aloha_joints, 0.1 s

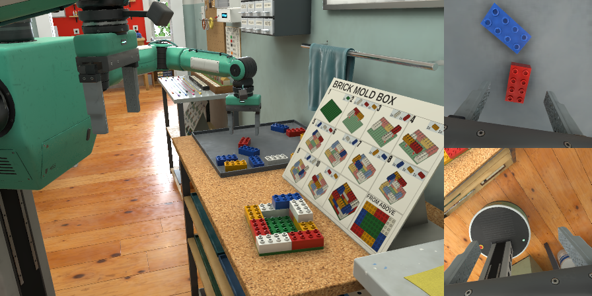R joints 127 58 -93 128 -57 100 -108, 382 -239 307, 0 0 -100, 0 -100 0, 110. L joints 82 82 -87 111 88 -86 -64, 479 477 59, -1 -1 -100, -100 6 1, 76. Torso joints 545. Base. Camera 649 -786 451, -18 92 -33, 98 18 -5
[1.438, 1.425, -1.522, 1.942, 1.530, -1.504, -1.112, 0.69, 2.218, 1.019, -1.626, 2.236, -0.993, 1.744, -1.882, 1.00, 0.545, 0.000, 0.000, 0.000]

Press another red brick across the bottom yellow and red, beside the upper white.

[1.434, 1.424, -1.524, 1.937, 1.529, -1.500, -1.125, 0.40, 2.218, 1.019, -1.626, 2.236, -0.993, 1.744, -1.882, 1.00, 0.545, 0.000, 0.000, 0.000]
